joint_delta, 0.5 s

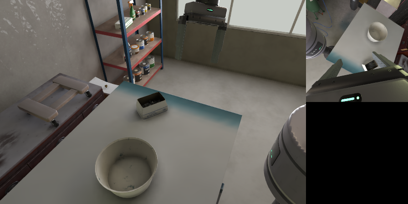R joints 2 19 85 -5 100 3, 469 98 1552, -9 43 -90, 67 69 27, 110. Torso joints 515. Camera 260 621 1874, 44 -60 -67, -83 -55 -5

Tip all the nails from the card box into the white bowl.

R572590555752353644496
